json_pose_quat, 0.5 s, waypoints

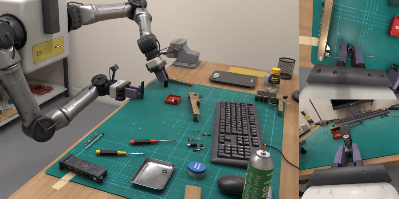R 427 110 22, 100 -9 0, -9 -100 0, 20. L 487 294 40, 50 0 -87, 0 -100 0, 16. Base. Camera 919 -1139 554, -30 87 -38, 94 34 5
{"right": {"position": [0.427, 0.110, 0.022], "rotation": [0.030, 0.705, -0.031, 0.708], "gripper": 0.020}, "left": {"position": [0.487, 0.294, 0.040], "rotation": [0.001, -0.966, 0.002, -0.257], "gripper": 0.016}, "base": [0.000, 0.000, 0.000]}

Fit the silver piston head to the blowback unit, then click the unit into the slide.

{"right": {"rotation": [0.030, 0.705, -0.031, 0.707], "gripper": 0.009}, "left": {"position": [0.480, 0.277, 0.104], "rotation": [0.000, -0.966, 0.004, -0.257], "gripper": 0.007}}
